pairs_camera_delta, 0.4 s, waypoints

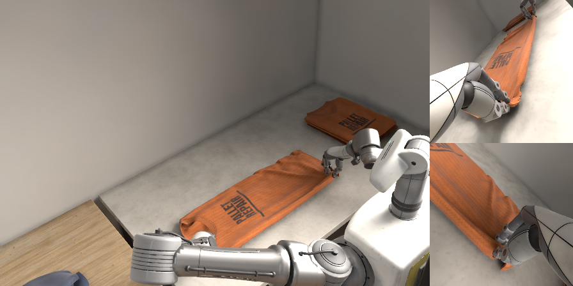R 466 122 1724, 4 78 62, -80 -35 49, 1, tips 17 41 135, 25 56 136, 8 58 136, -11 57 132. L -14 379 1448, 16 63 76, -28 76 -58, 0, tips 18 -44 134, 26 -56 136, 7 -54 135, -11 -57 132. Base. Camera 1195, -8 -80 -60

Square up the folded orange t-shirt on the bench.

R: position x=-1 y=-4 z=-3 grip=+62 thumb thumb_x=-4 thumb_y=-28 thumb_z=-1 index index_x=-1 index_y=+34 index_z=-1 middle middle_x=-1 middle_y=+30 middle_z=-1 ring ring_x=+0 ring_y=+32 ring_z=-1 | L: position x=-1 y=-5 z=-3 rotation rx=+0.0 ry=+0.0 rz=+0.0 grip=+63 thumb thumb_x=-6 thumb_y=+32 thumb_z=+0 index index_x=-1 index_y=-34 index_z=-1 middle middle_x=-1 middle_y=-36 middle_z=+0 ring ring_x=+0 ring_y=-32 ring_z=-1 | base forward=+0 left=+0 turn_left=+0.0
